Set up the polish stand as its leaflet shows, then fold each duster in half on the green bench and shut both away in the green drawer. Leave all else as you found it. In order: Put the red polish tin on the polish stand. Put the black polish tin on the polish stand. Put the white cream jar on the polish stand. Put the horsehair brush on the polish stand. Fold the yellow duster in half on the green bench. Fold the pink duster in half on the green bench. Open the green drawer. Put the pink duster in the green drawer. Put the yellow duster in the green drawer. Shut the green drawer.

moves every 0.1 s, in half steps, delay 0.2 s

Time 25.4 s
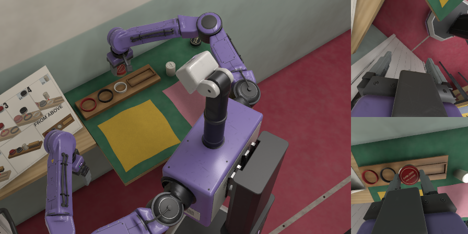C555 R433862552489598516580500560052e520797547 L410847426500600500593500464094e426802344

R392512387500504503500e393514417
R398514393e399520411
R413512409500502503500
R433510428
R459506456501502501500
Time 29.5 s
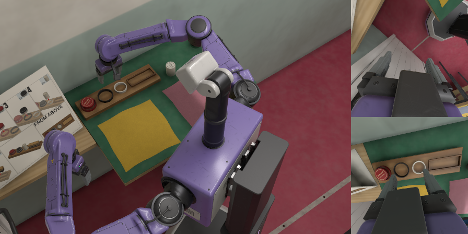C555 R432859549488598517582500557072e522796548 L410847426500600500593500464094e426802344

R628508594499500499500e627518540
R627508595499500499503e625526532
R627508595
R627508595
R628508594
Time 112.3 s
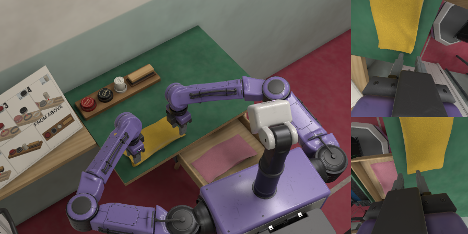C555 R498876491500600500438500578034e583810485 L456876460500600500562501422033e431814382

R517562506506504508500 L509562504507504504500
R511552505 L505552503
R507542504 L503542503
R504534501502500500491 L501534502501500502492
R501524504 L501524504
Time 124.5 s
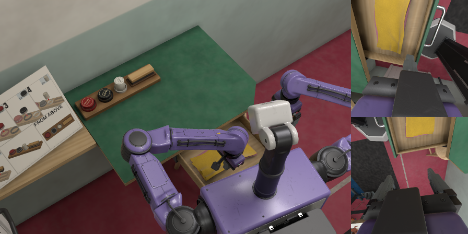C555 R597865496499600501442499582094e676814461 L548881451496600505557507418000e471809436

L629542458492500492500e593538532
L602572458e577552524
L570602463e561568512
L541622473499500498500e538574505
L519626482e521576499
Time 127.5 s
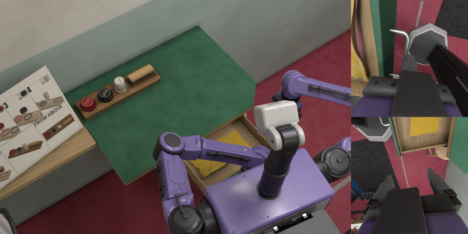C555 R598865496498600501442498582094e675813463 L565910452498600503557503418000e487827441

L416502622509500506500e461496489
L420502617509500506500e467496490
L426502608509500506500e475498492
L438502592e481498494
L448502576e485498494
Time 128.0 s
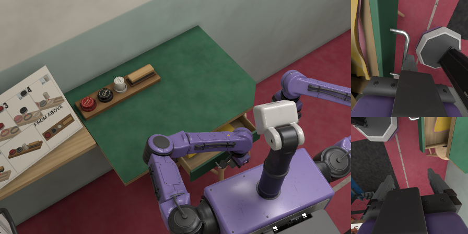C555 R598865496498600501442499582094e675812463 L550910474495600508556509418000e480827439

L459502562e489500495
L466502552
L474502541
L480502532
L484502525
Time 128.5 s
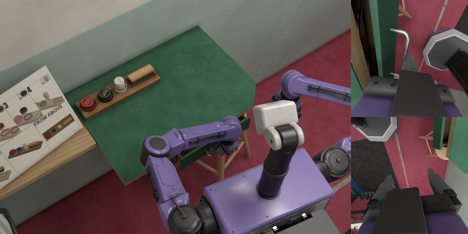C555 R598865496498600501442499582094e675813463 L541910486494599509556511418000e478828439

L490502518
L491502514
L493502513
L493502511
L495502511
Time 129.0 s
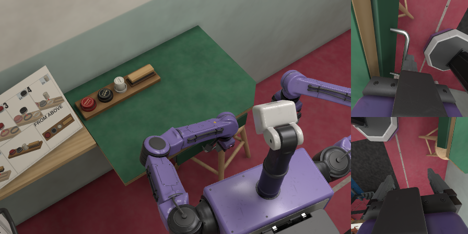C555 R598865496498600501442499582094e675813462 L539910489494599510556511418000e478828439

hold
L496502507
hold
hold
hold
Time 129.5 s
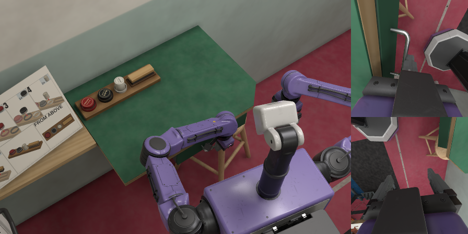C555 R598865496498600501442498582094e675813463 L539910490494599509556511418000e478828439

hold
L509496488500500500500
L520486466500500500516e494486501
L529462439e484472498
L526434422500500500538
L512408414
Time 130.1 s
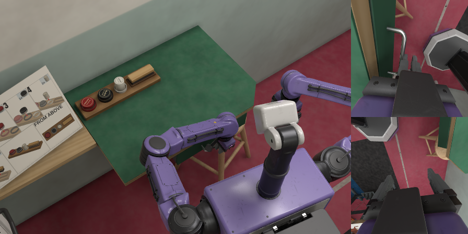C555 R597865496498600500442499582094e675813463 L540908486494599510556511418016e477826439

Re503502495 L491390422498500500534e447418482
L476380433e441412472
L471382440498500501514e440418466
L474398451e446428465
L482422461e460446470
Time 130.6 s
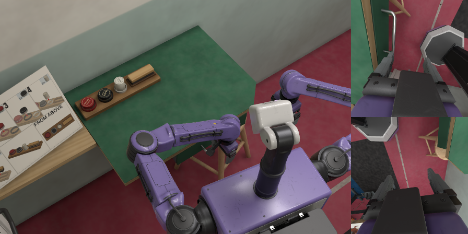C555 R597865496499600500442499582094e676813461 L538888472495599510557511418094e469812435

L491452475
hold
hold
hold
hold
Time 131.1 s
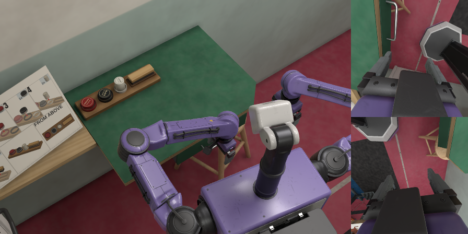C555 R598865496498600500442499582094e676813461 L536878467494599509556511418094e465805432

hold
hold
hold
L504502501
L506500499
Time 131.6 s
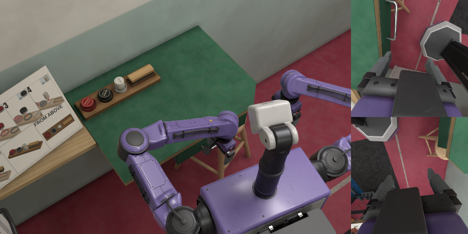C555 R597865496498600501442499582094e676813461 L536878467494599509556511418094e465805432

hold
hold
hold
hold
hold
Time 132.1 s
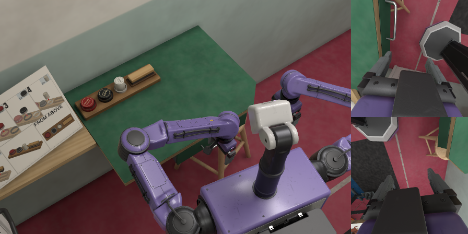C555 R597865496498600500442499582094e676813461 L536878467494599509556511418094e465804433

hold
hold
hold
hold
hold
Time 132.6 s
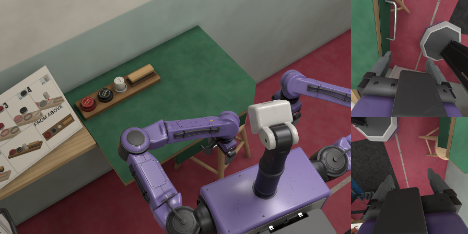C555 R597865496498600501442499582094e676813461 L536878467494599509556511418094e465804433

hold
hold
hold
hold
hold
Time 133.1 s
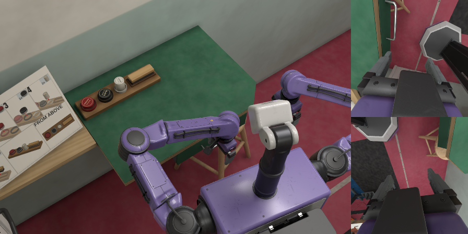C555 R597865496498600501442499582094e676813461 L536878467494599509556511418094e465804433

done
